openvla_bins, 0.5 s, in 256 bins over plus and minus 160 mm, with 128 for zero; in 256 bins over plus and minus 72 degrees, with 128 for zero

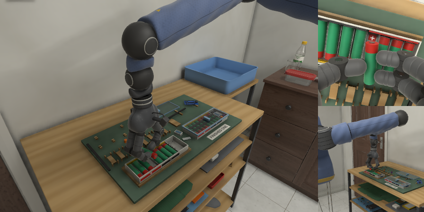R -36 154 647, 6 89 45, -61 39 -69, 11, tips 0 -18 159, 15 16 160, -15 16 160. Base. Camera 520, 1 -87 -50

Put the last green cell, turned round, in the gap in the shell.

133 133 129 128 139 134 0 128 128 128 128 128 128 128 128 128 128 128 128
